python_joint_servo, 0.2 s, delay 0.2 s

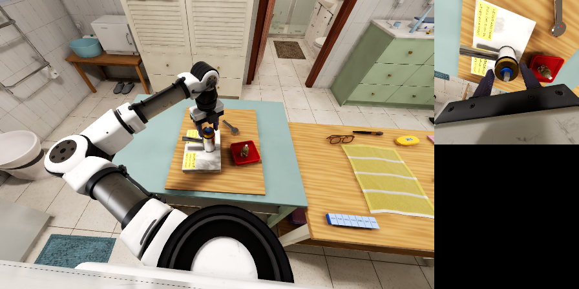R joints -68 89 81 116 -94 -99 95, 670 81 158, 0 0 -100, 59 -80 0, 56. Torso joints 643. Camera 244 7 627, 61 6 -79, 9 -100 0
arm.servo_j([-1.190, 1.556, 1.406, 2.023, -1.634, -1.727, 1.667])
arm.gripper.move(0.056)
torso.move(0.643)

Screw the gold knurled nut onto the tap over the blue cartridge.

arm.servo_j([-1.193, 1.607, 1.428, 2.021, -1.670, -1.688, 0.743])
torso.move(0.639)
